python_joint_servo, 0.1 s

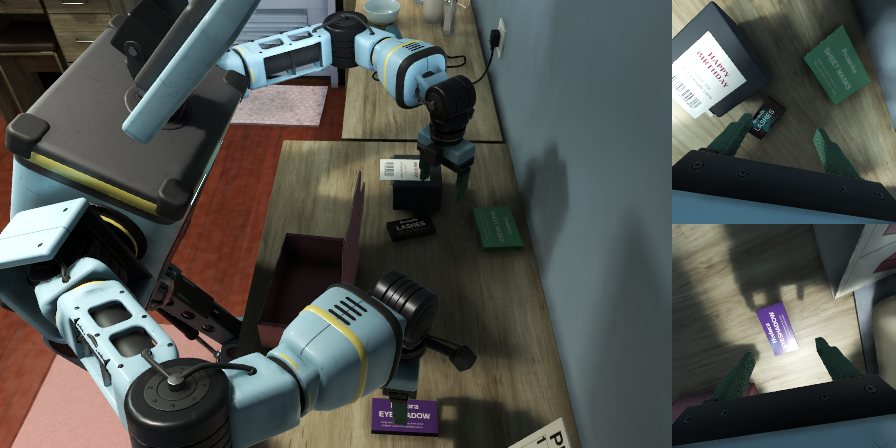R joints 137 45 -116 104 -82 73 -123, 520 -242 121, 6 0 -100, -4 -100 0, 85. L joints 120 41 -91 90 -89 89 -82, 565 235 131, 2 -1 -100, 75 -66 2, 86. Torso joints 397. Base. Camera 510 -691 914, -13 70 -70, 99 15 -3
right.servo_j([2.393, 0.781, -2.030, 1.808, -1.426, 1.281, -2.143])
right.gripper.move(0.085)
left.servo_j([2.090, 0.716, -1.597, 1.570, -1.554, 1.551, -1.440])
left.gripper.move(0.086)
torso.move(0.397)
base.move(0.000, 0.000, 0.000)

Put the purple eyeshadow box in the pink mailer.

right.servo_j([2.340, 0.732, -2.023, 1.746, -1.415, 1.277, -2.260])
left.servo_j([2.077, 0.700, -1.595, 1.522, -1.586, 1.516, -1.332])
left.gripper.move(0.088)
